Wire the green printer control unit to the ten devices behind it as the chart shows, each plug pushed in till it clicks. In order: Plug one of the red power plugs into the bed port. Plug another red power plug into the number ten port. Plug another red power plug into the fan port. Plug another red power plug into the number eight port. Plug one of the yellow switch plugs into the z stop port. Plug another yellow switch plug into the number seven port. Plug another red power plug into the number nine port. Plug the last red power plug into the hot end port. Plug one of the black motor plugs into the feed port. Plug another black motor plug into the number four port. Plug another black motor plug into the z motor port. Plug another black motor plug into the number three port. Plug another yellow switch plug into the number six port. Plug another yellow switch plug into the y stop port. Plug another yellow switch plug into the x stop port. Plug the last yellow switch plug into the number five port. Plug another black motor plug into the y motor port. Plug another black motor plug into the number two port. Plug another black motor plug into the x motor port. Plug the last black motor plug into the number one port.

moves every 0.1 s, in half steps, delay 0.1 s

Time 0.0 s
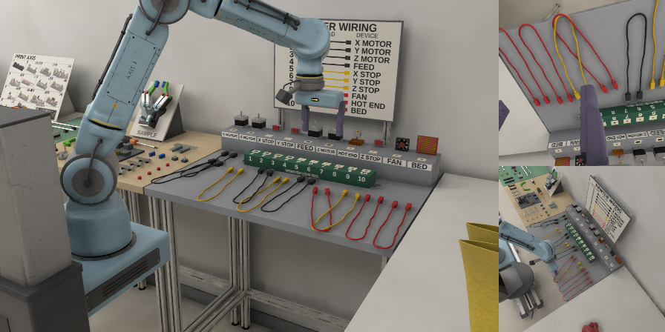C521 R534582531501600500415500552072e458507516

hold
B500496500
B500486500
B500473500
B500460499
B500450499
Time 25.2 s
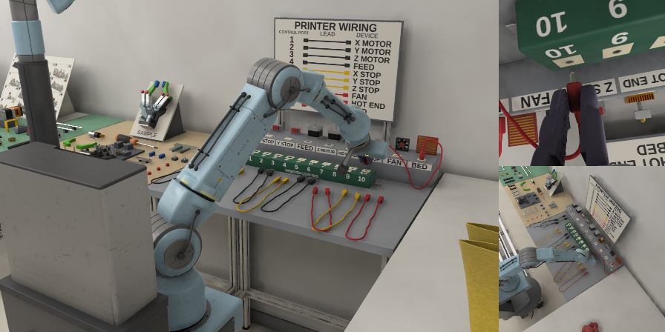C521 R586625599535573558415499553011e515552519

hold
R499506497503500499500
R499512496505500497500
R499512496
R501508498
R500508500
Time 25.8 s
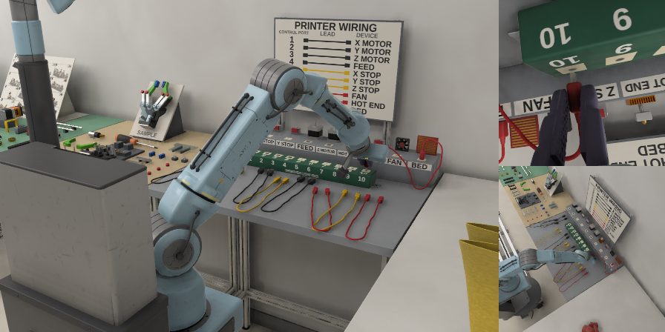C521 R585627598536572560415499553011e516553517

R501510498
R499514497
R501514498
R501518498
R501522498
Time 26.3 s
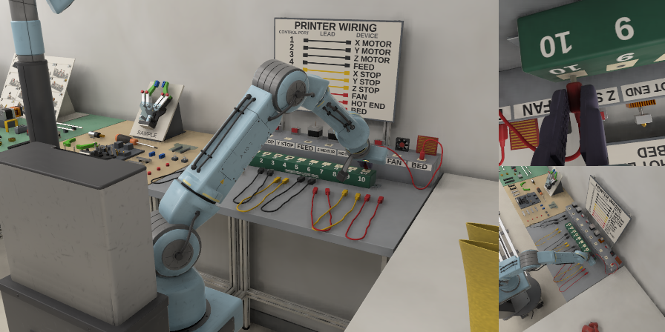C521 R586628598536571560415499553011e518553517

R501526498
R500528500
hold
hold
R501514498
R501508498
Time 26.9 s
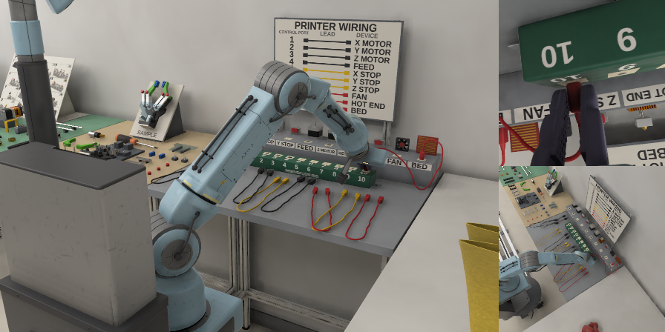C521 R586629598537570561415500553011e518554516

R501504498
R500500500
hold
R501498498
hold
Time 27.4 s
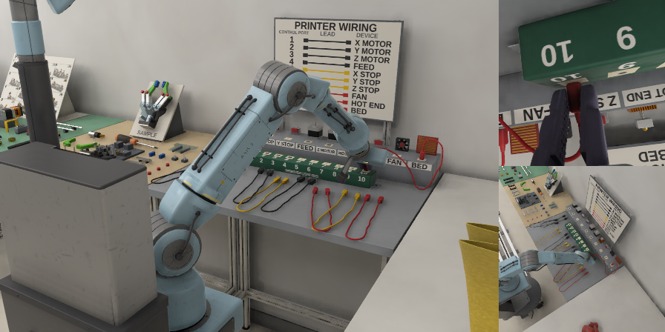C521 R586629598536572560415499553011e518554517

hold
R501508498
R501512498500500500511
R501508498
R501498498
R500492500
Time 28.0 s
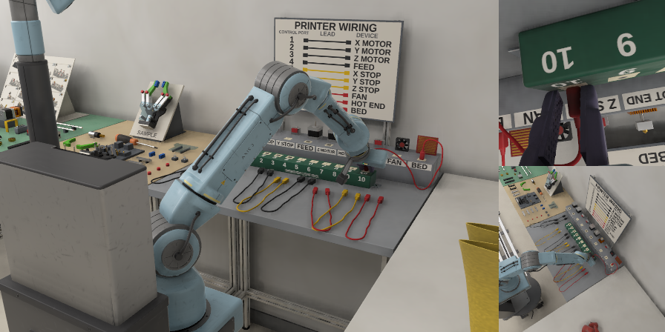C521 R585630598536572560415498552022e518554517

R497492501
R493490496
R489478488
R487460481
R486450479
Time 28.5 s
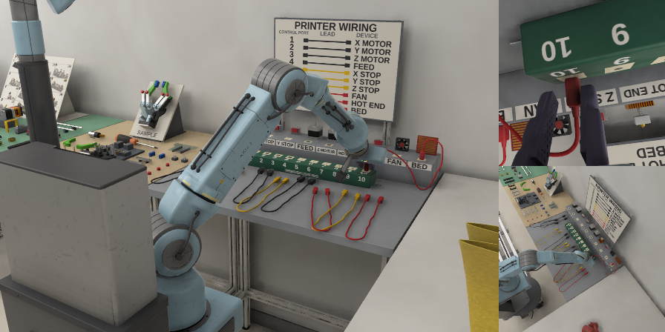C521 R584626596536572560415499553022e515550515

R489448482
R492452485501504504500
R496460482508514513500
R496470473515528524509
R496484461523544539500
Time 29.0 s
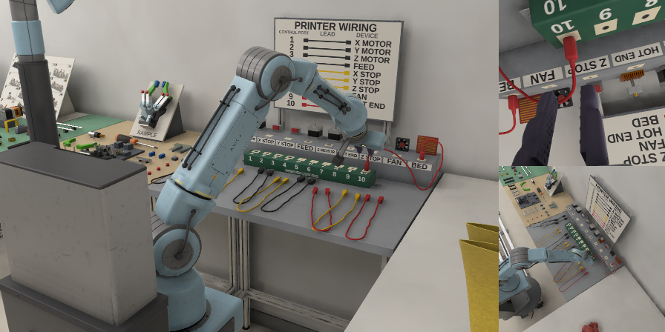C521 R581613591536571560420491559022e508544510

R493496451530558550500
R498498442536566558500
R499500439537568561500
R504500438536568563500
R506500439536568563500
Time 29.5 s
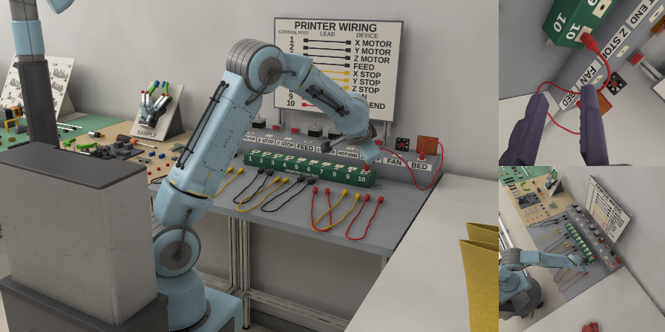C521 R581612576535570562479441578031e503539504

R508502444536568563500
R512506451536568564500
R519512462536566564500
R524520472536566564500
R530530478535566566500
